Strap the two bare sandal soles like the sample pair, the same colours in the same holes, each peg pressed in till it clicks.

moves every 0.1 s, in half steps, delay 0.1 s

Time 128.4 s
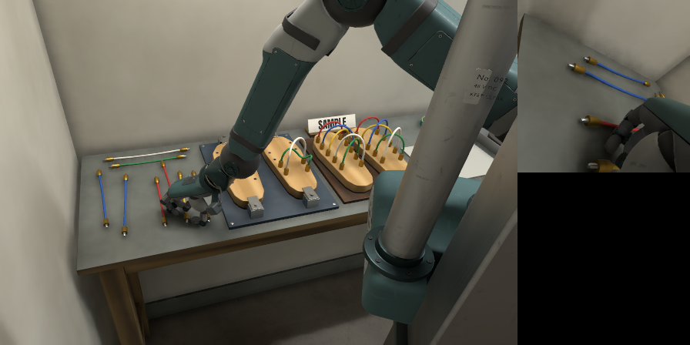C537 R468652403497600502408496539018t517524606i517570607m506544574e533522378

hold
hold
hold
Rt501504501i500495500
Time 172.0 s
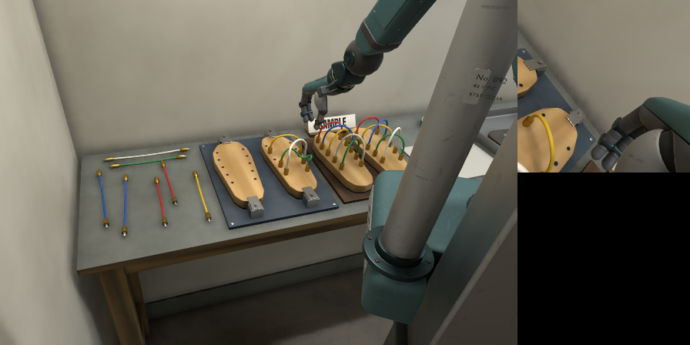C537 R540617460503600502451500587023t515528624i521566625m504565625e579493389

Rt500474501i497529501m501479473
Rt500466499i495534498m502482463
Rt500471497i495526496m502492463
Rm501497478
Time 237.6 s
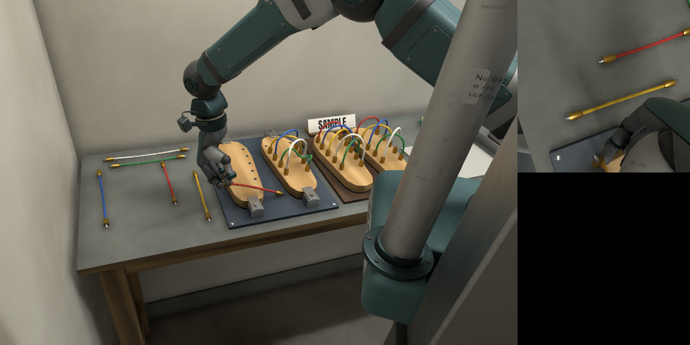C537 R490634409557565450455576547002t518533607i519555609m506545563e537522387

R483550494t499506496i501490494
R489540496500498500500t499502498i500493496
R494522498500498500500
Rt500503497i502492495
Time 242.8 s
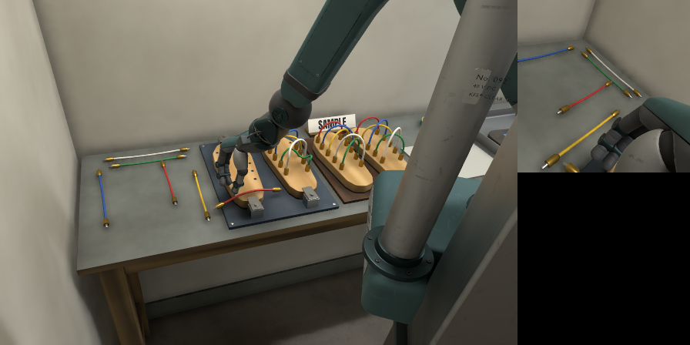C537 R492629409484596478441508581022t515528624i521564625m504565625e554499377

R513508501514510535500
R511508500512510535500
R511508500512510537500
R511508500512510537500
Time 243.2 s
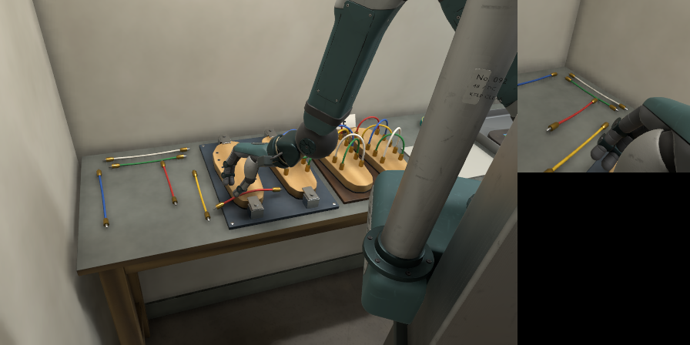C537 R493631409459591489448487584022t515528625i521565626m504565626e551502380

R513508501514508537500
R511508500512506530500
R504506500506504517500
hold
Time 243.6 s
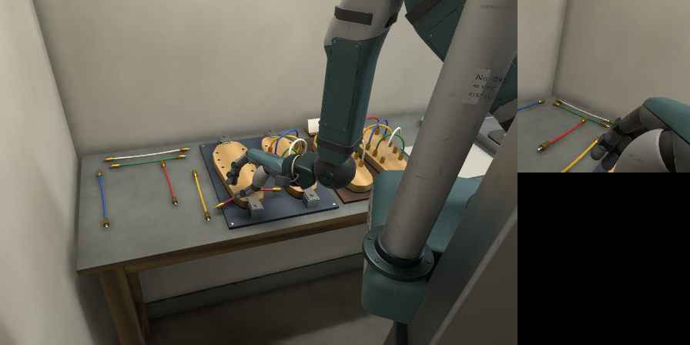C537 R495632410439580499457469585022t515528625i521565626m504565626e544512386

hold
R500498500500500500500
R496506499
R485524494500498500500
R479538494500496500500
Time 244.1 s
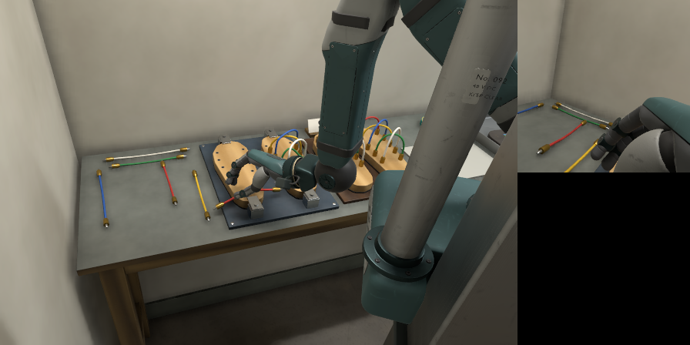C537 R495632410438579499458468585022t515528625i521565626m504565626e543514387

R481540499
R490534503
R496528505
R497520503
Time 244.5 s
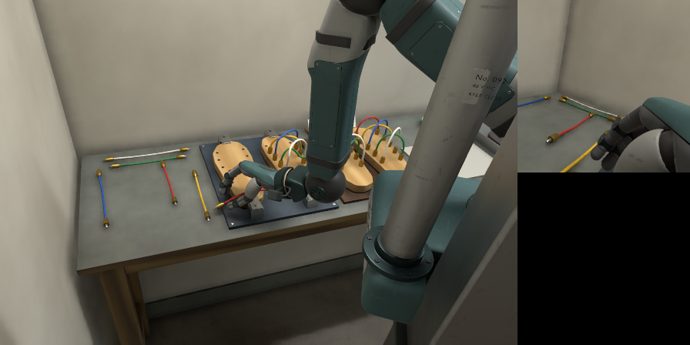C537 R491640409438579498456468584022t515528625i521565626m504565626e538521388

hold
hold
R502500501
hold
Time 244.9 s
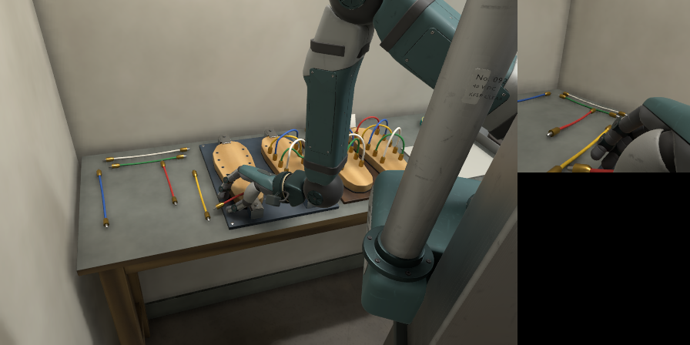C537 R491643410438579498457468584022t515528625i521565626m504565626e537524389

hold
Rt501506500i500497500m500497500
Rt500505500i501497500m500496499
Rt500505500m500496499
Rt500506500i500497500m500496499
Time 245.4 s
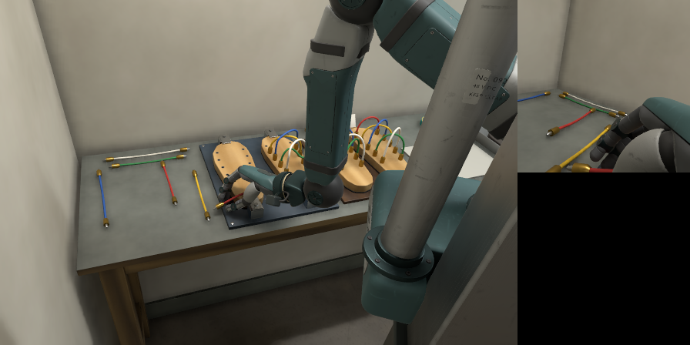C537 R491643410438579498457468584015t516532625i522563626m504562625e537524389

Rt500506500i500497500m500496500
Rt501506499i499496499m500496499
Rt501505499i499496499m500496499
Ri499496499m500495498
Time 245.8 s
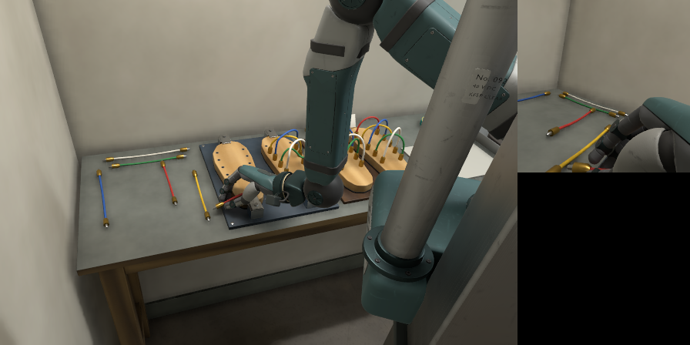C537 R491643410438579498457468584005t516539624i522559625m504558624e537524389

Ri500496500
Ri500496499m500496499
Ri500495499m500496499
Ri500494498
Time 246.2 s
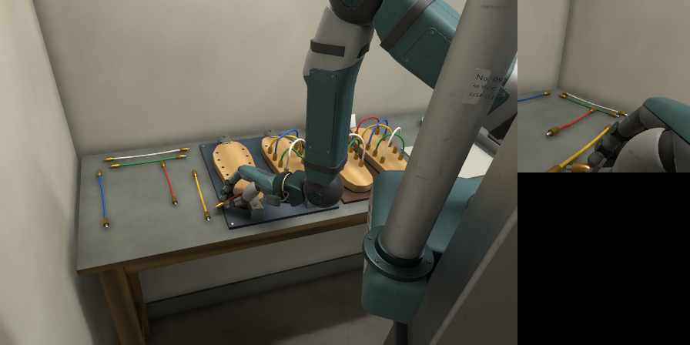C537 R491643410438579498457468584000t516539624i521556625m504553623e537524389

Ri500494498
R500490500499500497500i500494498
R502474501498500495500i499494498
R506452502497500492500i499494498
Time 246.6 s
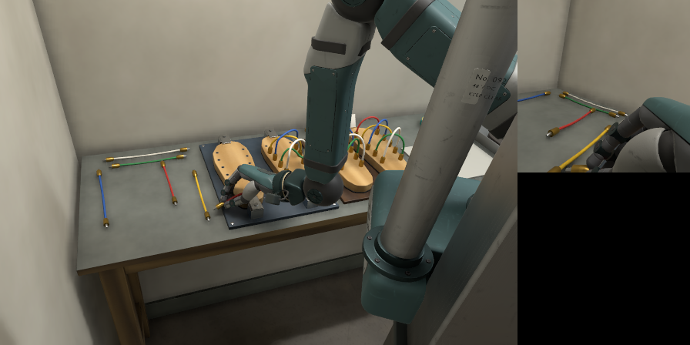C537 R491642410439579497456469584000t516538625i522552624m504552623e537523389

R509432505494502489500
R516416508492502482500i499495498
R525406512490502475500
R533404515491500469500i499496498
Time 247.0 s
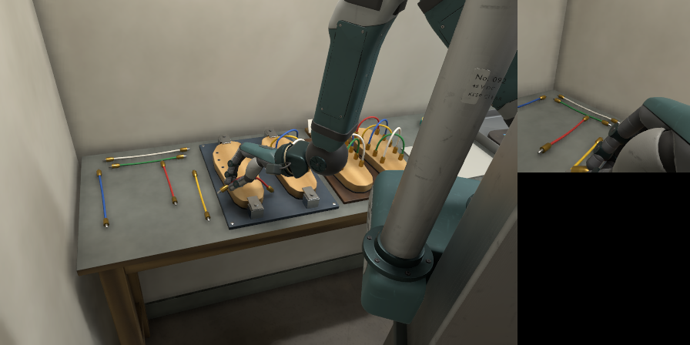C537 R493627411447585494454478586000t516538625i521551624m504551623e548507383

R535408520490498464500
R529424526493494463500i499497498
R519448533497490464500i500496498
R511468538500484466500i500495498
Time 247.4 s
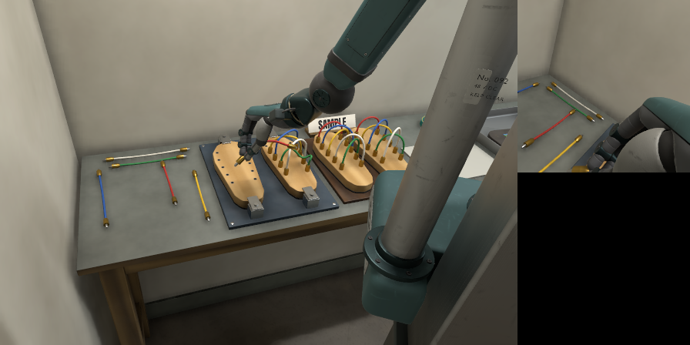C537 R500610415469594488449494586000t515538625i520552624m504551623e569489372

R506480541502480467500
R504486540501478468500i500494497
R505490538501476468500
R505490543501474470500
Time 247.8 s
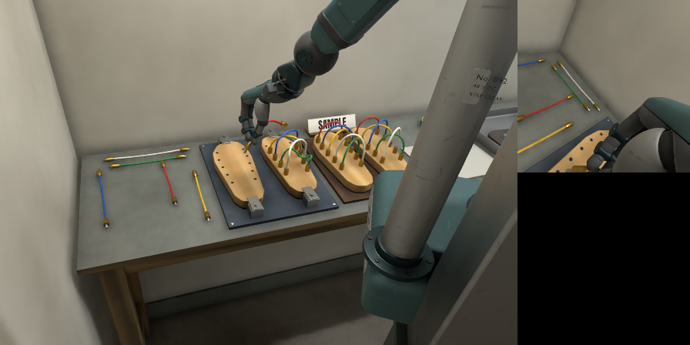C537 R502606423494599486438507578000t516538625i521551623m504551623e572487371

R508492550503474471500
R512498564505474476500
R518508582511476483500
R520514593516476487500i499496499
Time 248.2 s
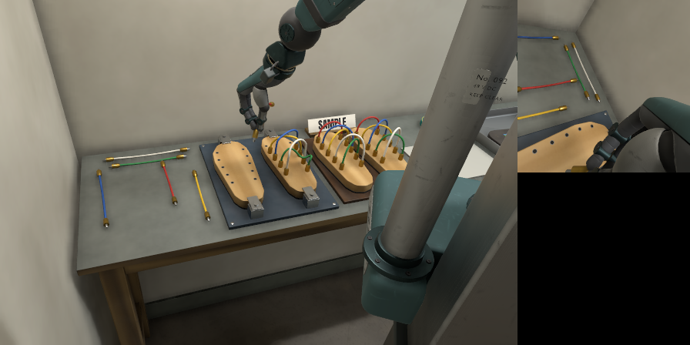C537 R505606434515598490426518565000t516538625i521550623m504551623e570490377

R524518599519476490500i499497499
R523522601521478491500
R526526600523478492500
R523538584523482496500
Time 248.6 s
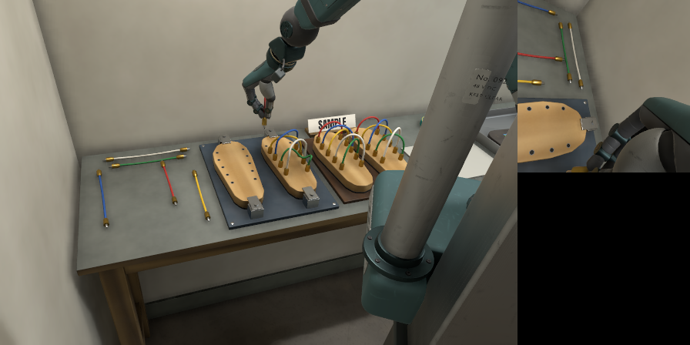C537 R510610455523597505418517555000t515537625i521550623m504551623e567496386

R520558559521490502500i500499499
R514570535518496505500
R510570519515500506500i500499500
R506558507509500505500
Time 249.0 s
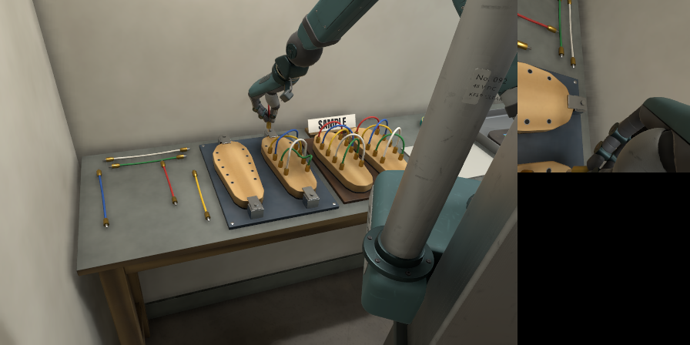C537 R513622467522596520414509550000t515538625i521551623m504551623e565503395

R504546500i500497499
R502530501
R500514500502500501500i499496498
hold
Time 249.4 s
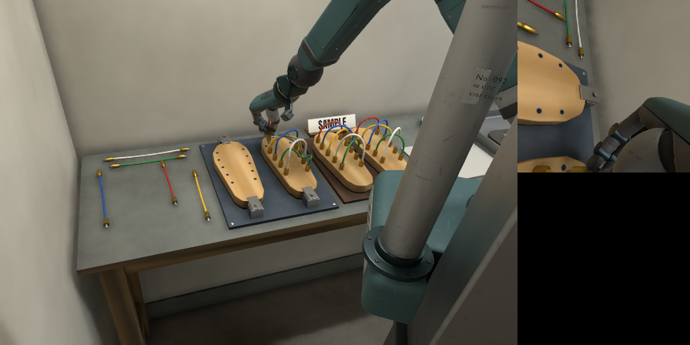C537 R514630467520595522414507551000t515538625i521550623m504552623e562508400

Ri499495498
Ri500498499
Ri500499499
hold
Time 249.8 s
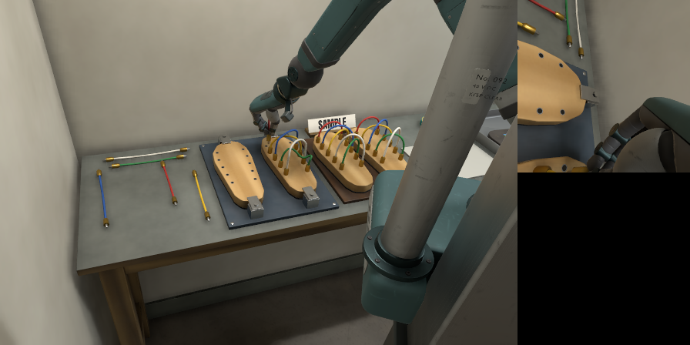C537 R514630467520595523414506551000t515538625i521550623m504551623e562508400

Ri500499500
hold
Ri500497499
Ri500496499
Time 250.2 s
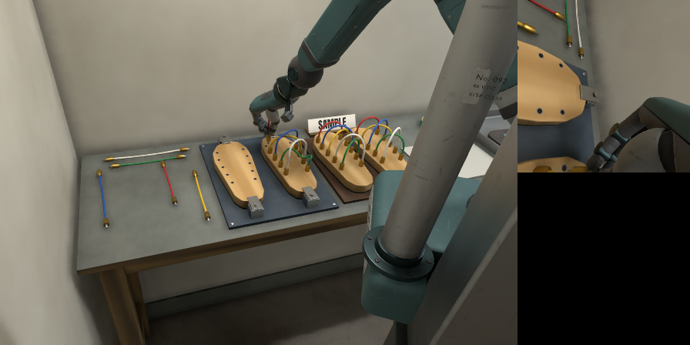C537 R514630467520595523414506551000t515538625i521550623m504552623e562508400

hold
Ri500496498
hold
Ri499499499
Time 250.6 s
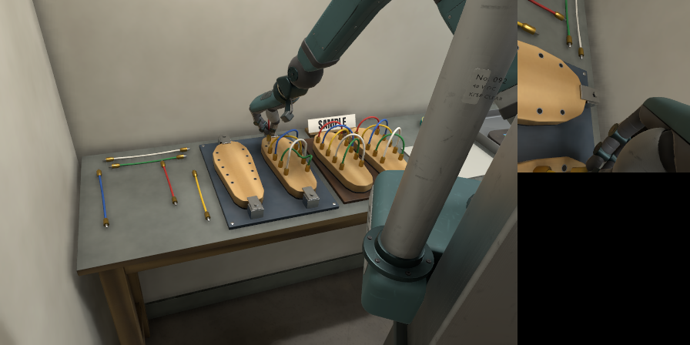C537 R514630467520595523414506551000t515537625i521550623m504551623e562508400

hold
Ri499499500
hold
hold
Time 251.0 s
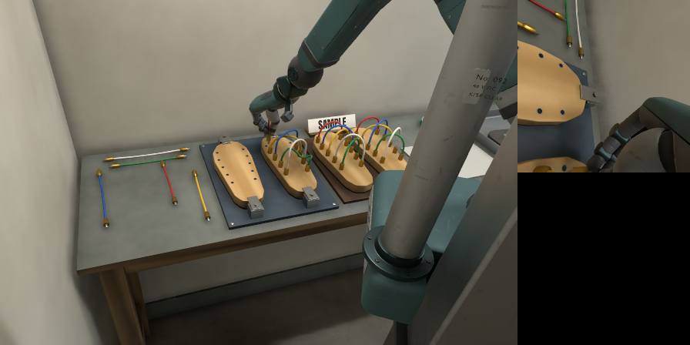C537 R514630467520595523414506551000t515538625i520550623m504551623e562508400

hold
hold
hold
hold
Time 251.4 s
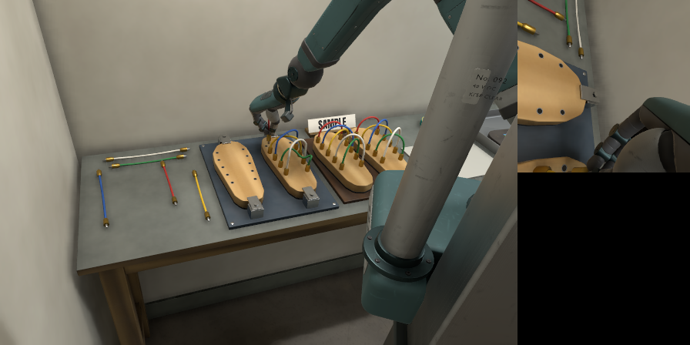C537 R514630467520595523414506551000t515538625i520550623m504551623e562508400

R496504500
R489508502500498500500
R491510501
R497510501
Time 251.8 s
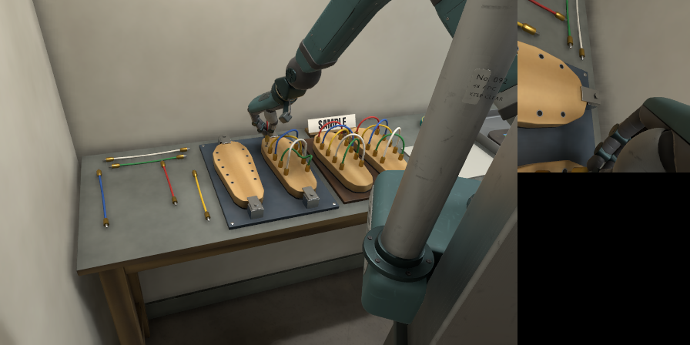C537 R512631468520595523414506550000t515538625i520550623m504551623e561509400

R500510500
R500510500
R501508496497504503500i501500499
R503506493494510504500t502507498i501500500
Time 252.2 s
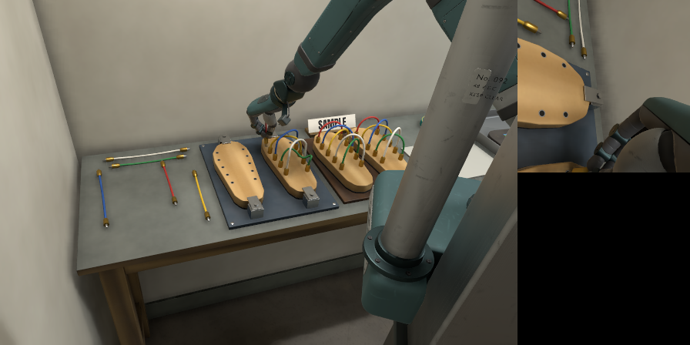C537 R512633468520595523414506550000t515538625i520550623m504551623e561510401

R504506489490518509500t503510497
R504506489489522511500t503511496i500498499
R505506493489522511500t503511496i499496498
R506506496489520511500t503509497
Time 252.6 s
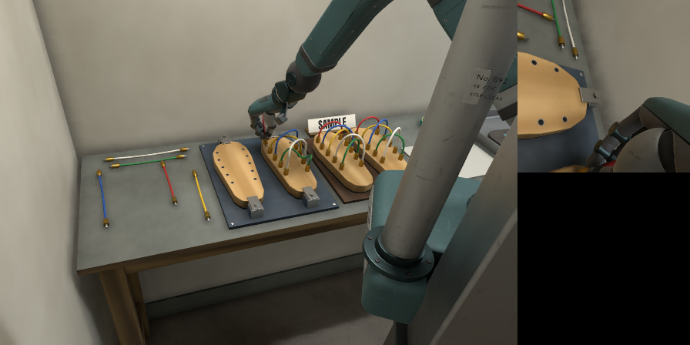C537 R512633466515598515420504560000t515542623i522553624m504552623e561510401

R505504498492520510500t503506498
R505504498492518510500t503504499i499494498
R504504500492518510500t503502500
R504504500492518510500
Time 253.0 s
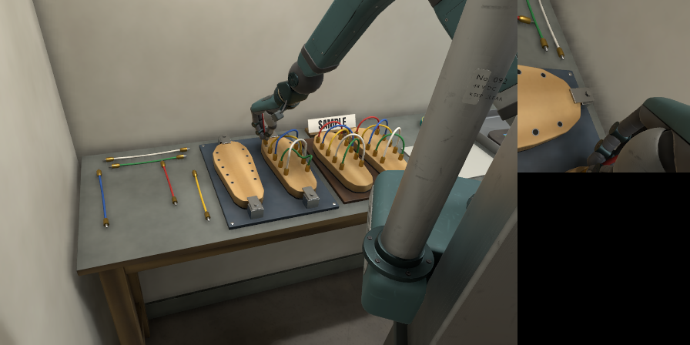C537 R512633465509599508429501570000t516544623i521554624m504551622e561510401

R506504500492520510500
R506502500494518510500
R504504501495512507500
hold
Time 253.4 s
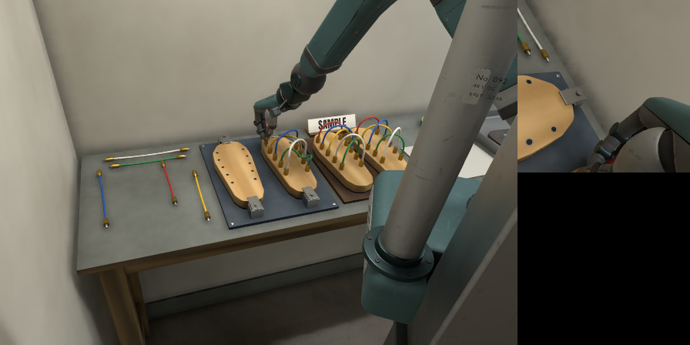C537 R512633465503600502438500579000t517543624i521553624m504550622e562510401

Rt499498501i499494498
hold
Rt500499500m501500500
Ri500496498
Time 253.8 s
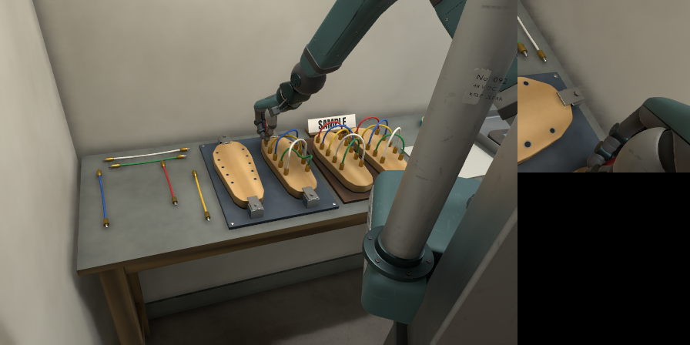C537 R512633466502600502439500579000t516540625i521552624m504550622e562510401

R505504498
R508508495
R508510495t500502499
R506514496
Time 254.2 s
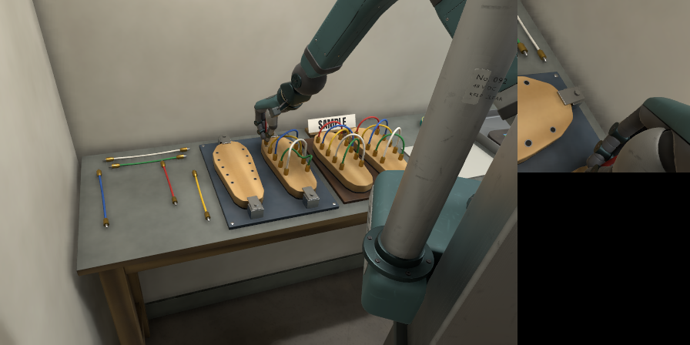C537 R513633465502600502439499579000t517540624i521552624m505549621e562510401

R506514496t499502499m500502501
R505512498i499497499
Rt498503499
hold
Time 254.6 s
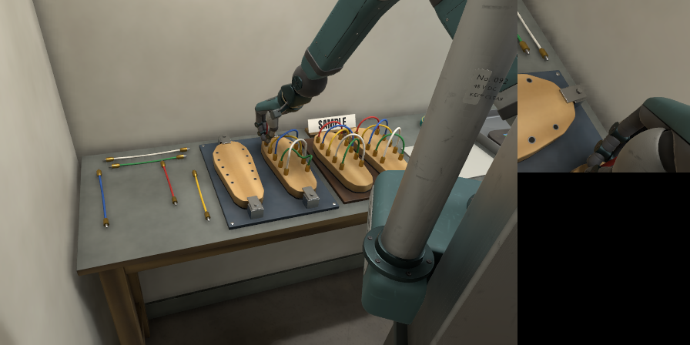C537 R513634465502600502439499579000t517541624i521553624m505548620e562510402

Rt497504499i500496498m500503502
Ri500495498m500504502
hold
R504512500t497500500
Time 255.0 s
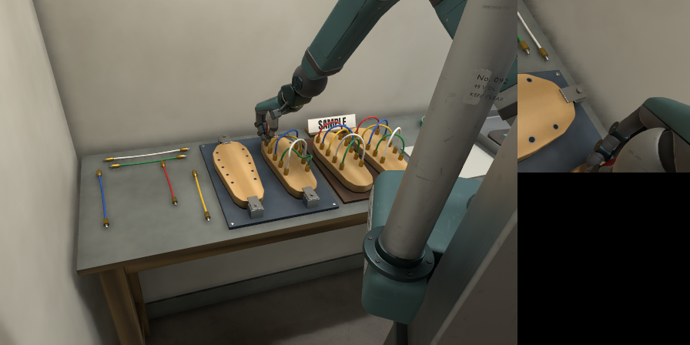C537 R513634465502600502439500579000t517541624i522553624m505549620e562510402

R504516500t496500500m500502501
R504522500t496499500
R505524498t495500500
R505524498t496502499i500498499
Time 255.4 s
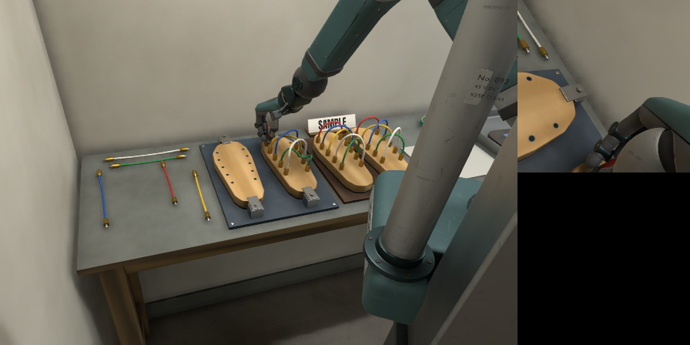C537 R513635465502600502439499579000t515539624i522553624m505548619e562510402

Rt498506498
hold
Rt500506498
Rt501508498
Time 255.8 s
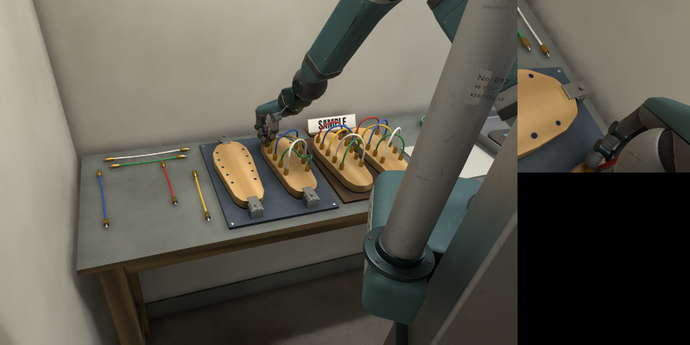C537 R513636465502600502439499579000t513539624i523553624m505549619e562511403

Rt502510497i500498500
R503512499t502500500i499505502m499505506
R500506500
R497500501m499504505
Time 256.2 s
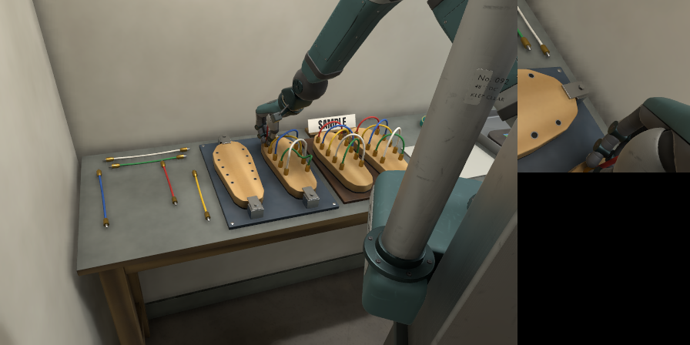C537 R513636465502600502439499579000t514539624i522554624m505549621e562511402

R497498501i499503501m500501504
R497494501m500500503
R500490500m500498502
R500490500t500502499i500498499m500501500
